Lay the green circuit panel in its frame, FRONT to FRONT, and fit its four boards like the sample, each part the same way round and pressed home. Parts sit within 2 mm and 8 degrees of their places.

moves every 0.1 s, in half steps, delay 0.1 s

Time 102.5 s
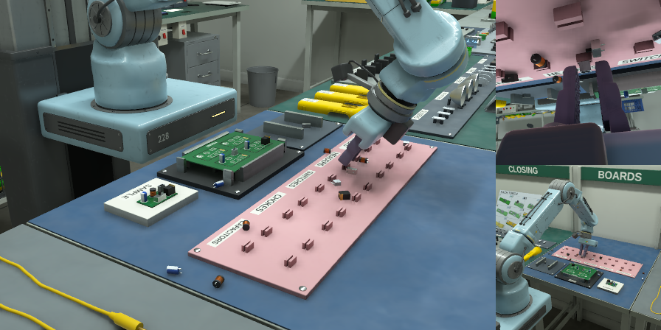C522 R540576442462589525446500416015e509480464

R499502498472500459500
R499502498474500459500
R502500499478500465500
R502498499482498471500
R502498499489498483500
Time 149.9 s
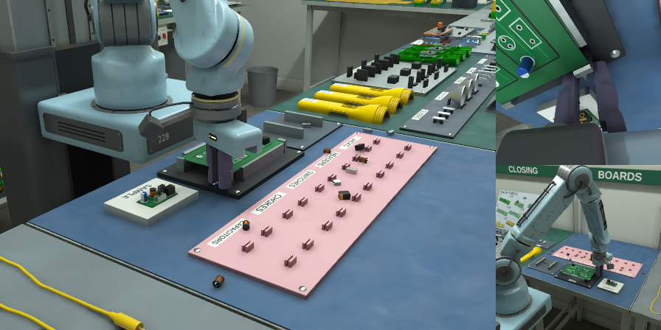C522 R490579423500600500562499421014e458458451

R500500500498500501486
hold
R500500500500500500500
hold
hold
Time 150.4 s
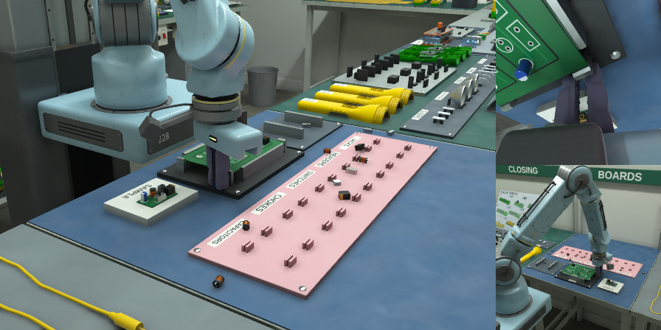C522 R490579423500600499562499421007e459458451

hold
hold
hold
R500490500
R500478500
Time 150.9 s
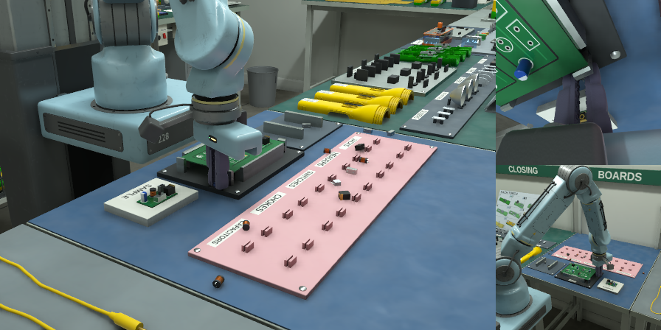C522 R490579423500600499562499421006e458458451

R503460498
R508444495500498500500
R525430484500492500500
R541430472500486500500
R562450456500480500500
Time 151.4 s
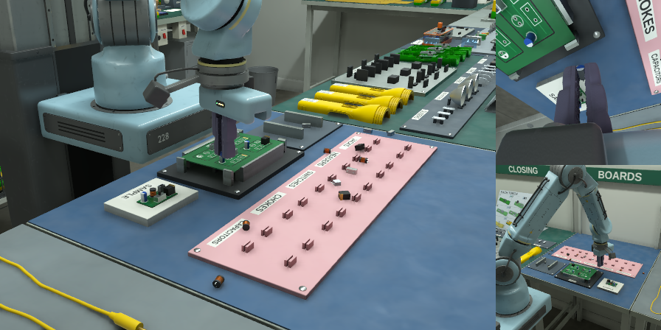C522 R494565420500600499565499424006e455452457

R577474446502476499500
R587498443502474499500
R582516443500476500500
R572538452498478501500
R560558460500482500500
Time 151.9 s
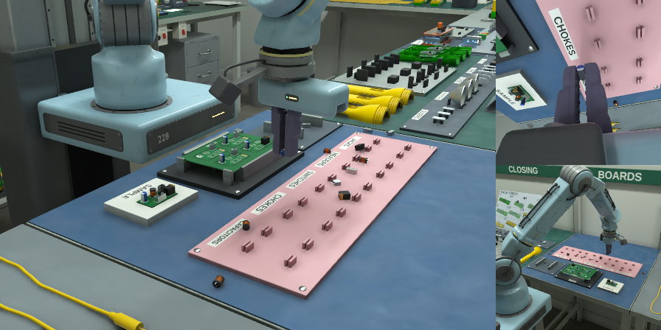C522 R514562407500600500580499440006e462460449

R538566474499488498500
R518564487
R508554495
R502540499500500500500
R500522500
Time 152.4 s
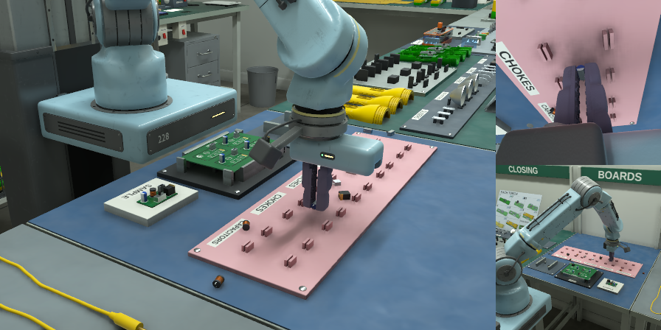C522 R522578402501600499584499446006e470474440

R500506500500500500510
R500500500500500500506
hold
hold
hold
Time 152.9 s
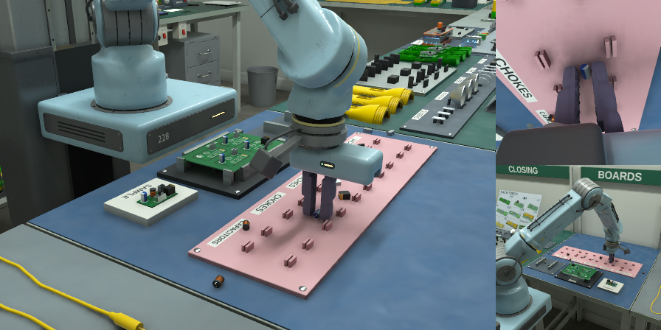C522 R522579402501600500584499446012e471476439

hold
R498496501490500506500
R497494502478500514500
R498494504466500521500
R497496499459500528500
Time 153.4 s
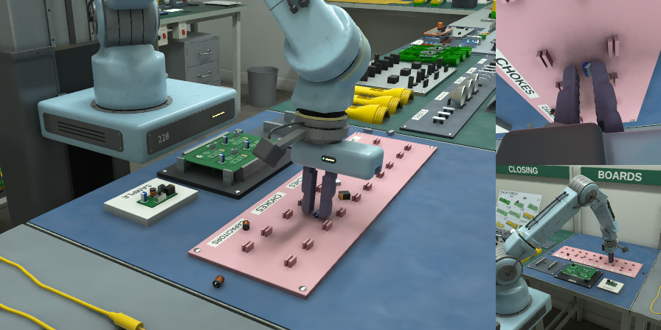C522 R521579402494599489584499446012e475473443

R500496500452500533500
R500496500451500531500e600502576
R500496500453498530500
R500496500458500527500
R500496500465500522500
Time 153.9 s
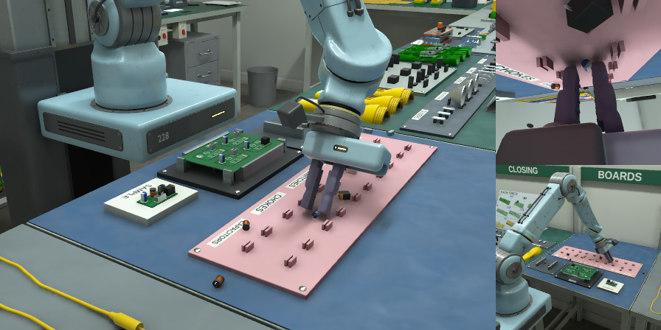C522 R521578402469581450584499446012e499472462

R500496500473500517500
R500500500484500512500
R500500500
hold
hold
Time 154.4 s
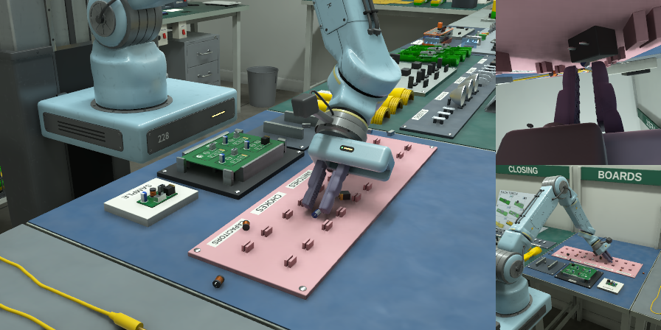C522 R521577402461568438584499446012e511476471

R501504502500498500500
R499506503
R499506503500498500500
hold
hold
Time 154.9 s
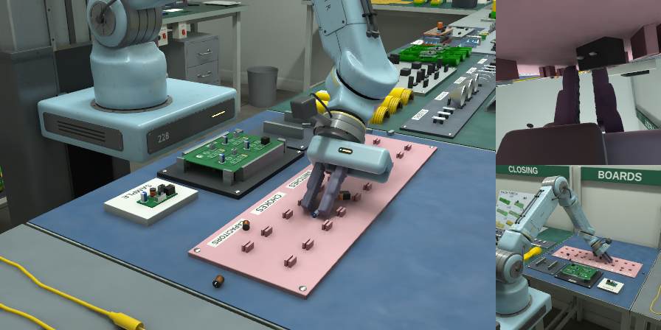C522 R521578403462568437585499447012e511477471

R500498500500500500488
hold
R500500500
hold
hold
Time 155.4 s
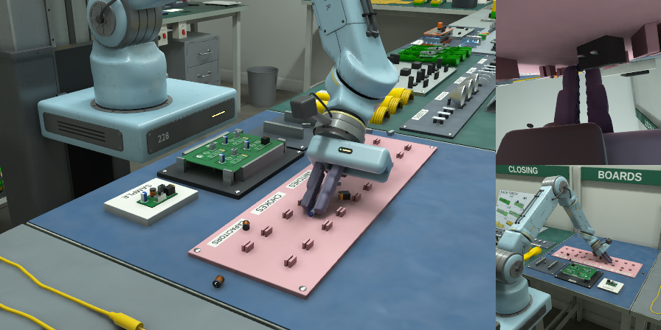C522 R521578403462568437585499447007e511477471

hold
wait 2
R500492500
R499482498503500498500
R495474496514500491500
R489474490527500483500
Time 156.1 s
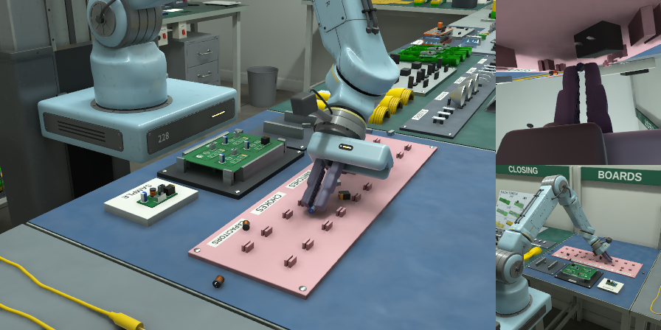C522 R521576403463569438585499447006e510475471

R483480487537500476500
R481488486544500472500
R482494483546502471500
R482496483545502469500
R483498485546500468500
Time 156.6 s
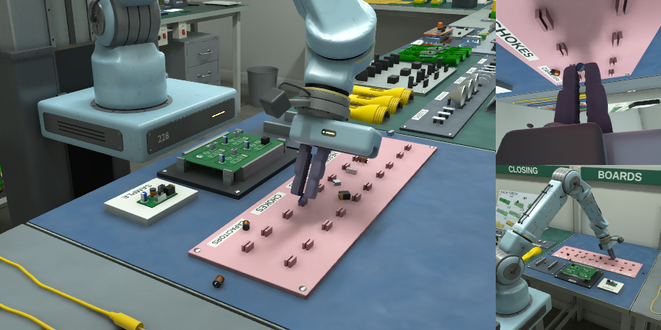C522 R517572399479591465585499447006e487466456

R480498484549500469500
R479500482551500468500
R480500484554500466500
R477500482555502463500
R477502482555502463500
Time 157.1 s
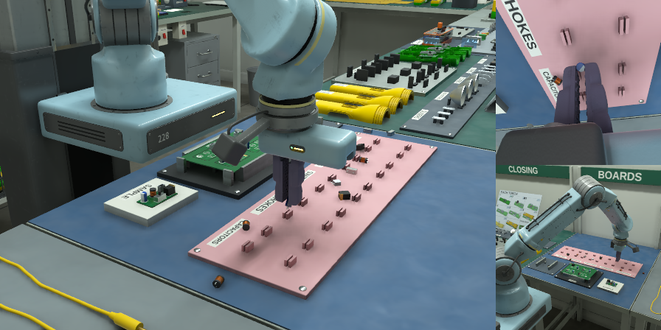C522 R512571395506599509585500447006e460474437

R478504483554500466500
R481506486549500469500
R485508488541500474500
R489514490529502482500
R494522494519502488500
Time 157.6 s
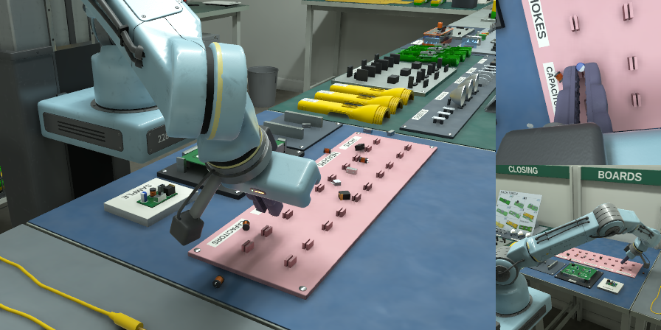C522 R506572390533580551584499446006e444496423

R497516499508500495500
hold
hold
hold
R500500500501518502500
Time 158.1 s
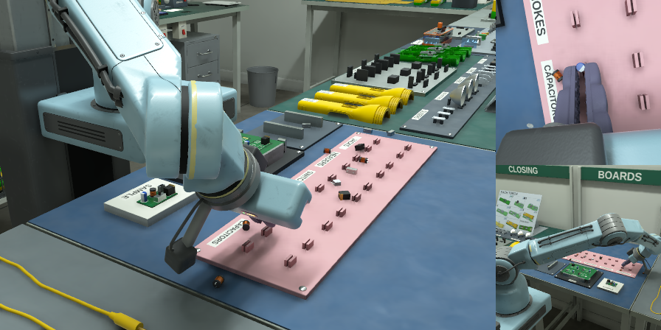C522 R505575390537574557584499446006e443502420

R501500502500538504500
R499498503502552506500
R501500502502562506500
R498500501503560505500
R499498503503554505500
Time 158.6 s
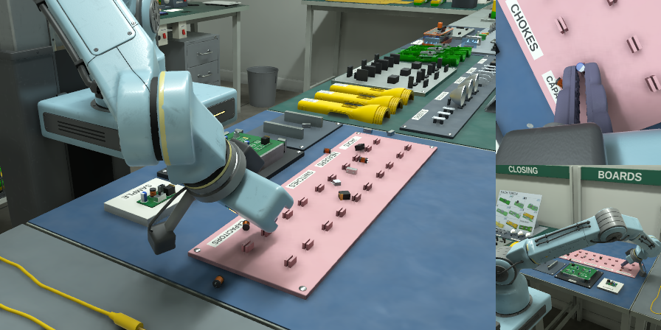C522 R506575390552575542560503420006e436494423

R501498502502542503500
R501500502501530502500
R498502501501516502500
hold
hold
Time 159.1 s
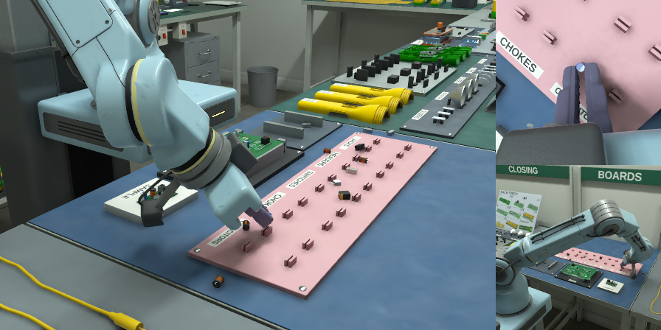C522 R506575390562575523528507404006e431486427

hold
R500502500
R499504498
R499506498
hold
R500504500
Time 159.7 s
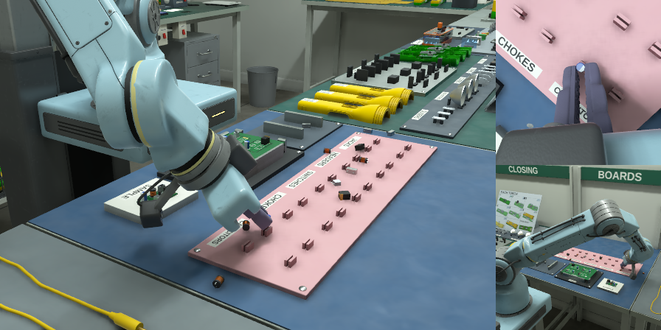C522 R505575390561575523528507404006e431487427

R500504500
R500504500
hold
hold
hold
R498500501500500500510
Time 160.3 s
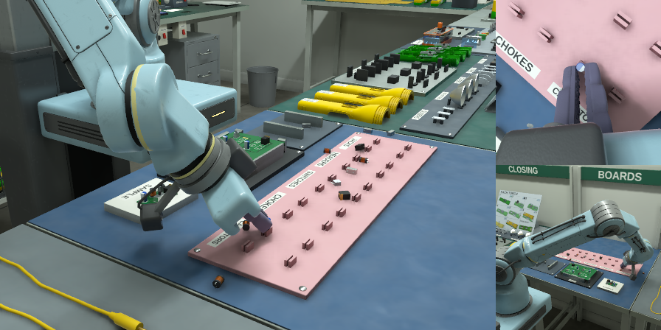C522 R505576390561575523528507404006e431487427

R499500503499500498506
hold
R501500502500500500500
R500500500
hold
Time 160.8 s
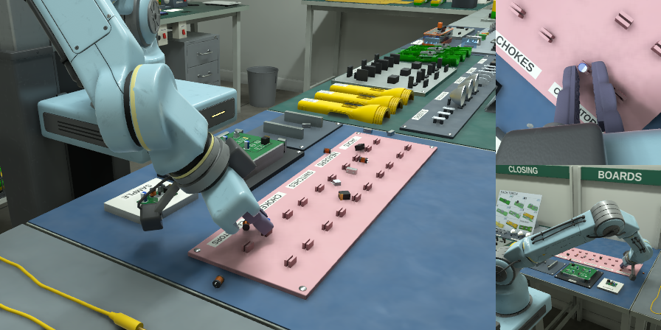C522 R505576391562575523528506404012e430487427

hold
hold
R500494500495502510500
R501488502489504524500
R504484502485510536500
R500486500482518542500
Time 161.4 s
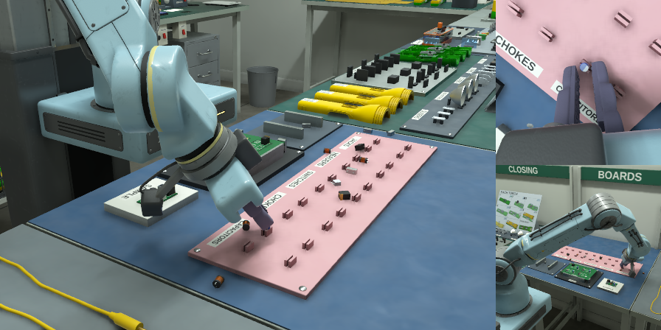C522 R505574391553583517525504403012e435482429

R503490501487536544500
R506498501493556542500
R506504498499566539500
R506502498504566536500
R504502500509560532500
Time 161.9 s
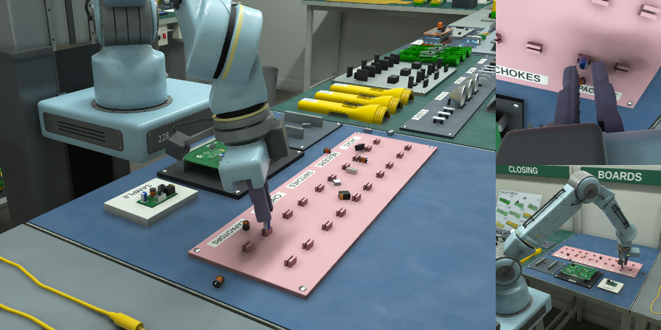C522 R506573391521598496482500402012e463467443

R506504501510554527500
R504512500507538519500
R502518499506524513500
R503514501504512507500
R500504500502504503500
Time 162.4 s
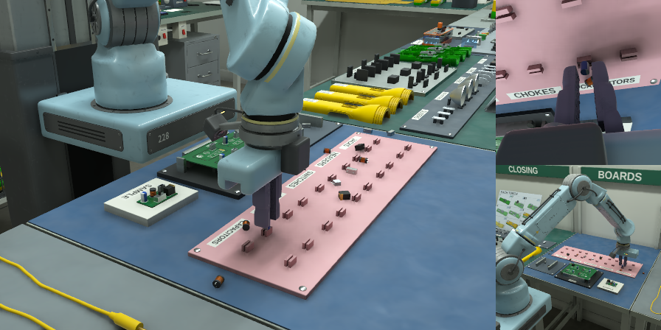C522 R508576391501600499447500415012e482471448

hold
hold
R499504498500496500500
R497508499500492500500
hold
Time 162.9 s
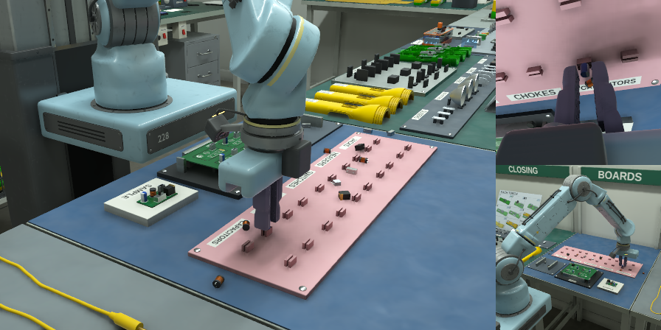C522 R508576391500600499447500415012e483472448

hold
hold
R500500500500500500488
hold
hold
hold
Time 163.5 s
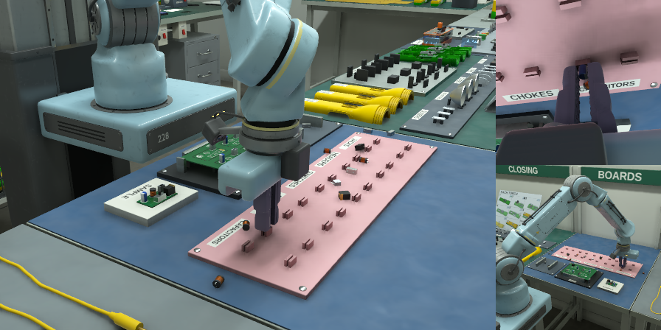C522 R507577391500600499449500414007e482472447

hold
hold
hold
hold
R500492500
R499482503
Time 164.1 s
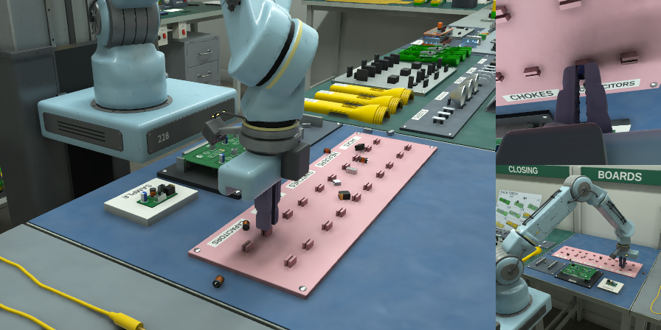C522 R507577391500600499449500414006e482472447

R491470523
R478468547
R462474574
R453486594500502500500
R451492602
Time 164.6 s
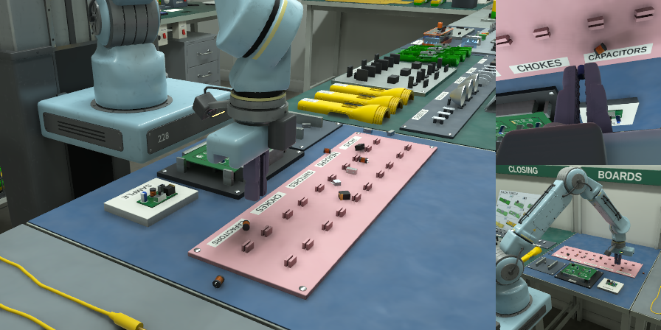C522 R502570400501600499449500414006e479463454

R450494605500502500500
R449496603
R452496599503502501500
R458498591
R464504575500502500500
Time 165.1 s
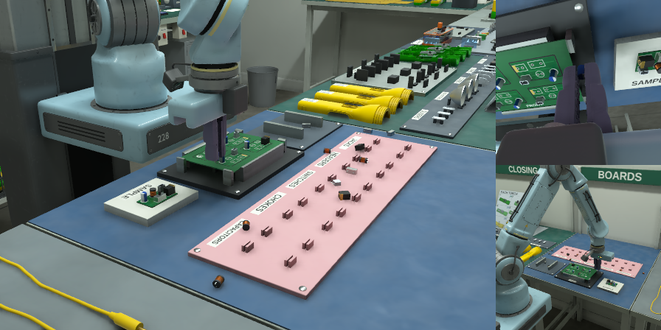C522 R488569428501600499447500415006e471449468

R475514551
R485520528
R495516510
hold
hold
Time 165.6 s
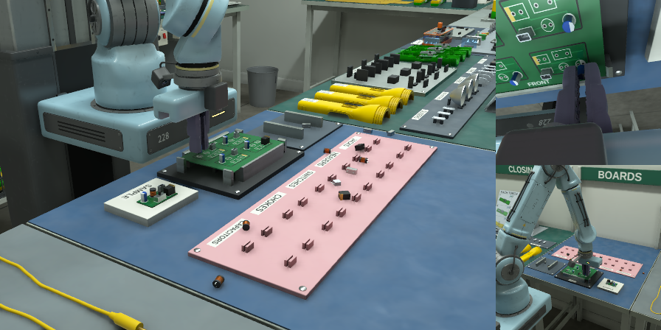C522 R483572440501600499446500416006e469447471

hold
R500502500
R500504500501502502500
R500504500
R501504502
R499506503
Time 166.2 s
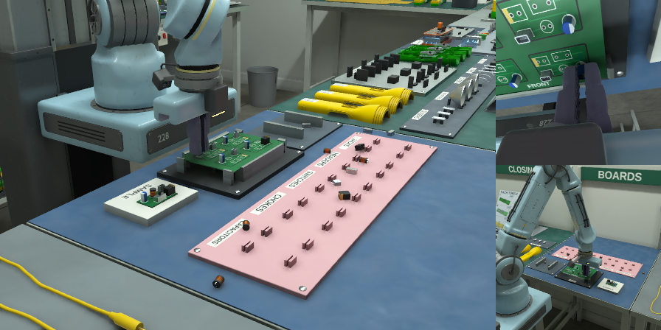C522 R483573440500600500445500416006e470447470

R500508500
R499508498
R500500500
hold
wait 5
R500500500500500500510
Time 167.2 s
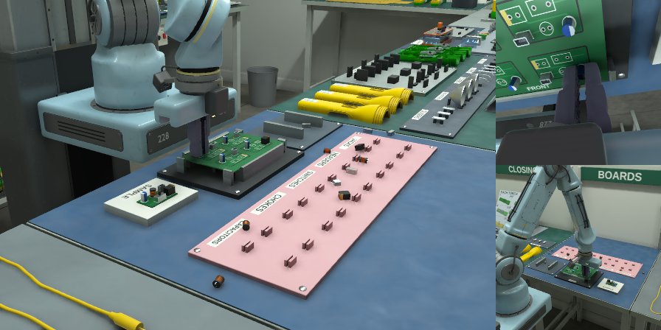C522 R483574440500600500445500416006e470448470

R500500500500500500505
hold
hold
hold
hold
R501488502
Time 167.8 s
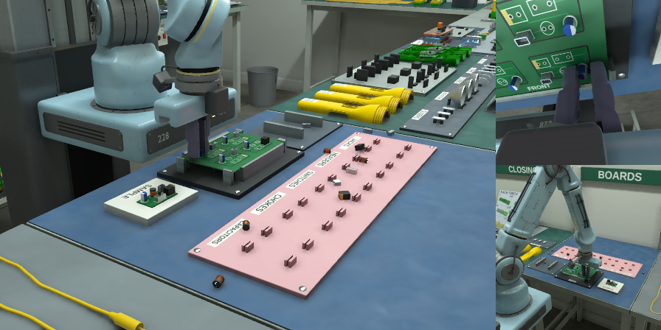C522 R483574440500600500445500416011e470448470

R507478503500500500508
R528472511500502500500
R552476519500504500500
R582484529500506500500
R601498533500508500500
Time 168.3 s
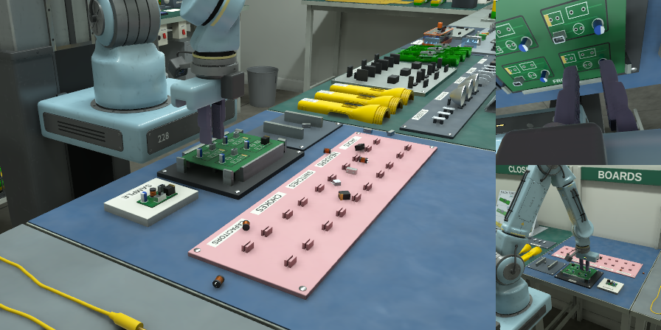C522 R490568443500600499444500417019e472445476

R613506537500510500500
R611508536500510500500
R612510535500510500500
R612510535500510500500
R611510536502510499500
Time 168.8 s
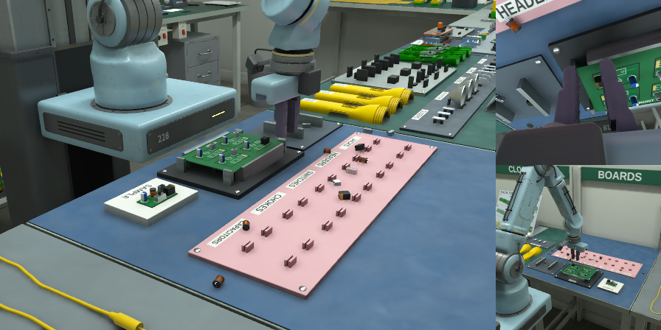C522 R520570453500600500436500423019e489449485

R610510535501508497500
R596512532499508498500
R581514527500506500500
R557520519500504500500
R537522510
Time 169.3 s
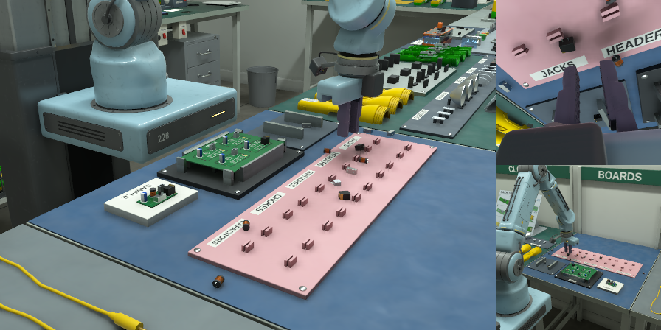C522 R546573462500600500431500427019e504457493

R516514506499502498500
hold
hold
R499500498
hold
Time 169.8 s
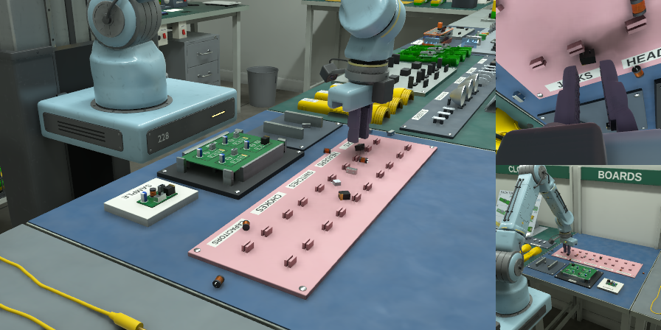C522 R549575464501600499430500428019e508460494

hold
R499508498
R499514498503498501500
R499516498
R499514498500500500500
R500508500
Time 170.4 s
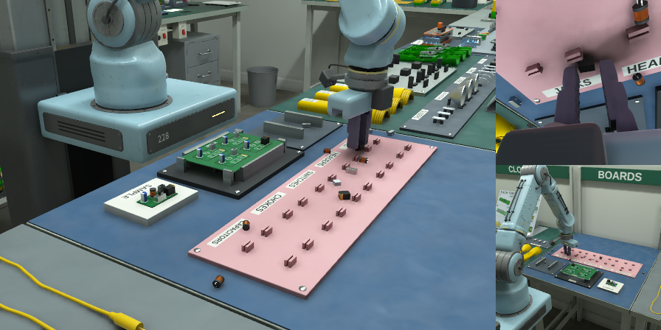C522 R549578463501600501431501428019e509462492

hold
hold
R500500500500500500481
hold
hold
hold
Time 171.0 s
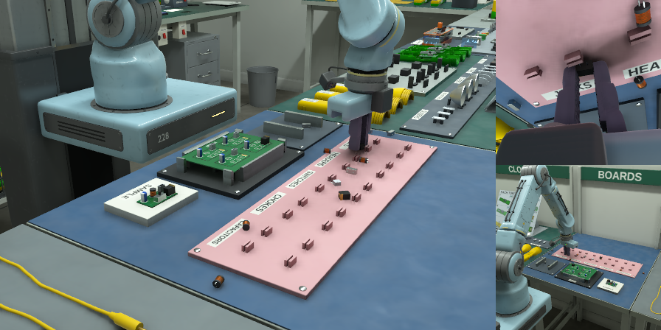C522 R549579463501600500431501428013e509462492

hold
hold
hold
hold
R500492500
R502482499501500502500
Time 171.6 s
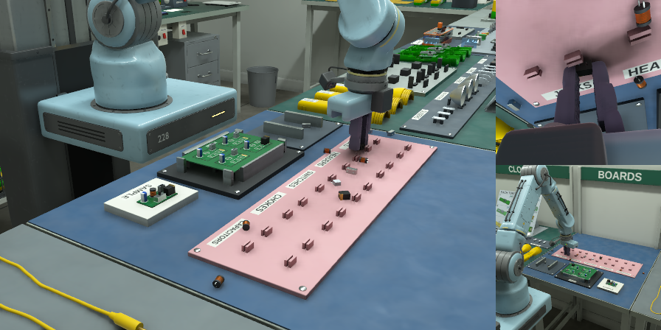C522 R549579463501600500431501428012e509462492

R510472501507494507500
R522472501514488515500
R533482500521484522500
R540496500524480527500
R538510500523480526500
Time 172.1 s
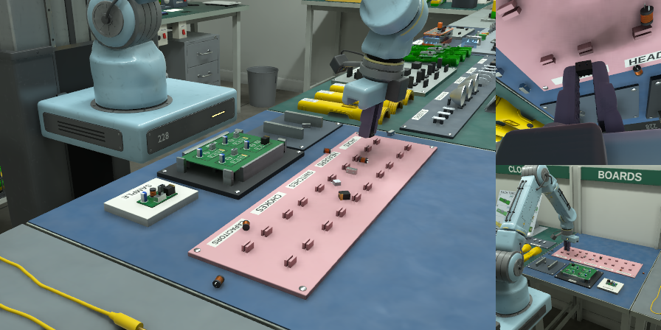C522 R553573463490599509436501423012e511464491

R532518501518484522500
R518524503511490514500
R508528502504496507500
R500518500
R500506500500500500510
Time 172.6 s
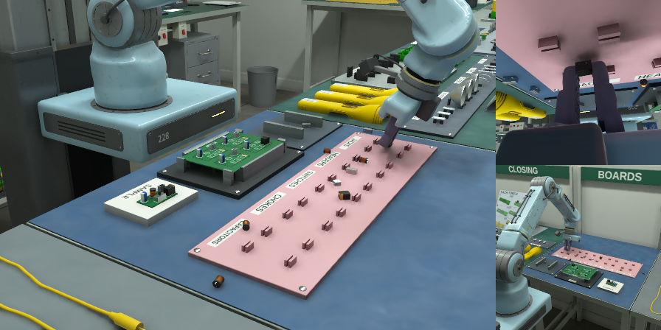C522 R560578464471594520446502416012e520479485

R500500500500500500507
hold
hold
hold
hold
R501498502493500488500
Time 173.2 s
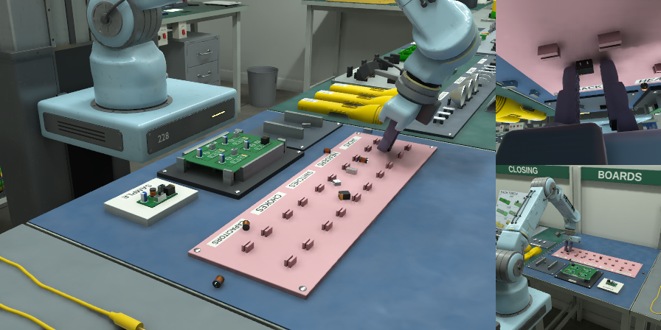C522 R560578464471594520446501416020e520479485

R504496502485500476500
R501494502479500466500e477450538
R502498499474500462500
R503498501472502459500
R502498499472502459500
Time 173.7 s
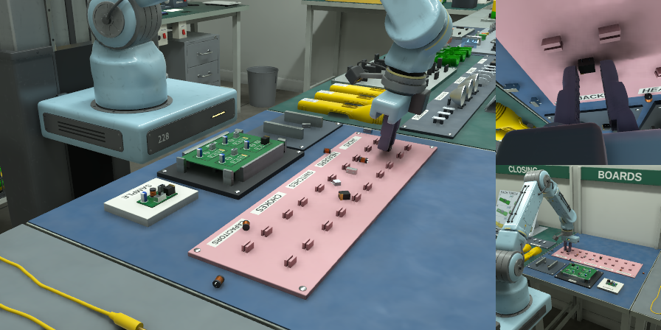C522 R561578464494600506447502415020e515469492

R502498499472500459500
R504498500473500461500
R503500498474500462500
R503500498474500462500
R501498497479500466500
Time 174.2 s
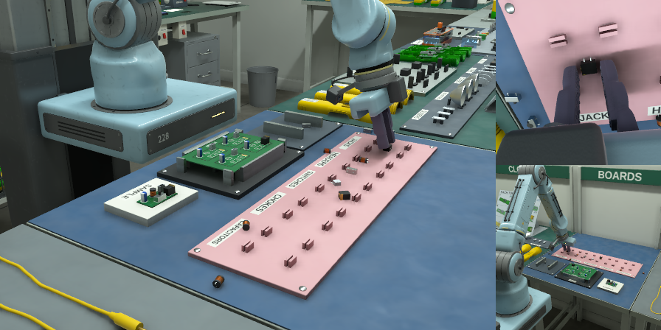C522 R561578464531593482446501416020e508461494

R502498499482500471500
R502498499489500483500
hold
hold
hold
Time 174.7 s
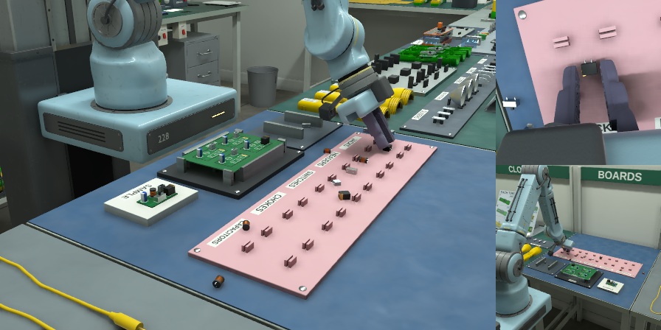C522 R561577464548582470446501416020e507460491

R499504498498500501500
R496506498
R497506499
hold
hold
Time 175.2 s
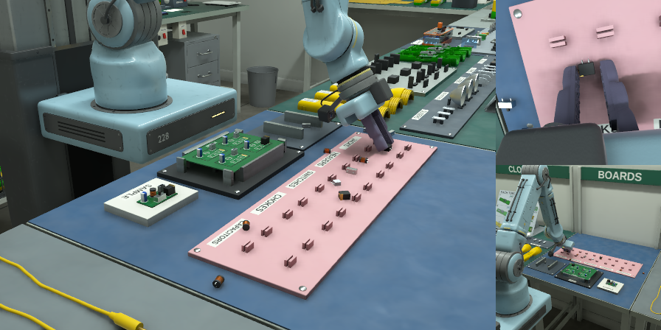C522 R561578463548582470446500416020e507461491

R500500500500500500480
hold
hold
hold
hold
hold
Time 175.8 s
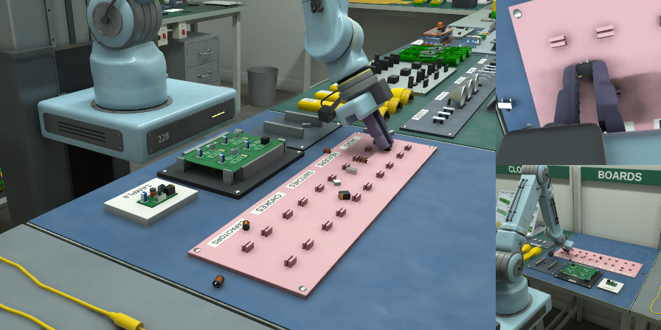C522 R561578463548582470446500416013e507461491

hold
hold
R500490500
R498482497502500503500
R487474482509500514500
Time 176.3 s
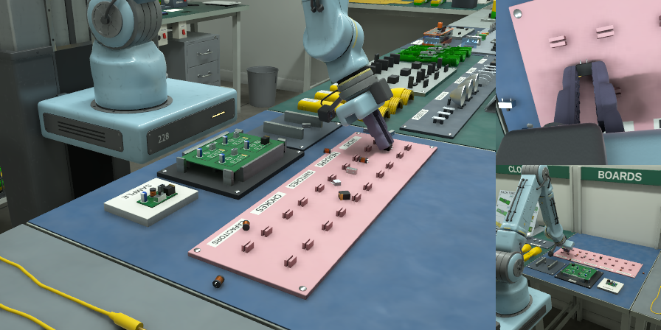C522 R561578463548582470446500416012e507461492

R475470464516500525500
R463478453521500534500
R458488448525500539500
R456496445527500542500
R456498445528500541500
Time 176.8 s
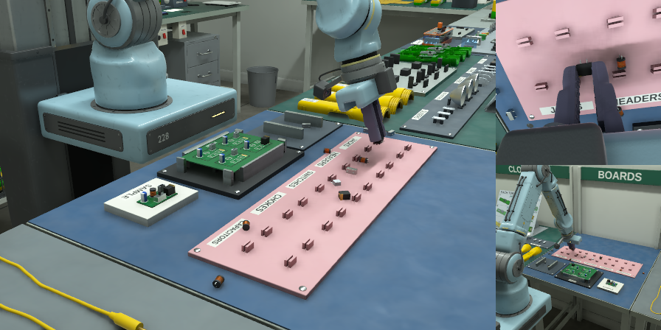C522 R554572454526595483446500416012e501457489

R455498443528500541500
R453498444527500542500
R453498444528500544500
R455500443528502544500
R455500443527502542500
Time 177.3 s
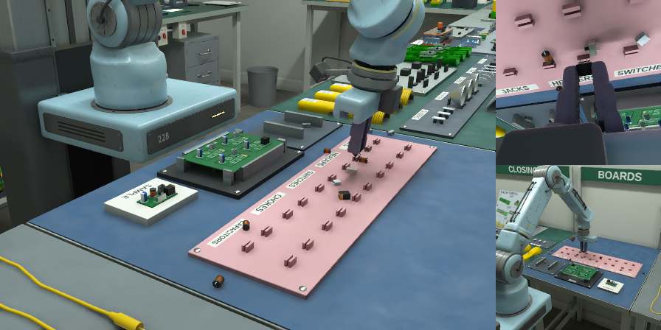C522 R541571438487599507447499415012e505466477

R454500446528500541500
R455500448528500541500
R458502448526500541500
R458500448526500541500
R461502454525500536500
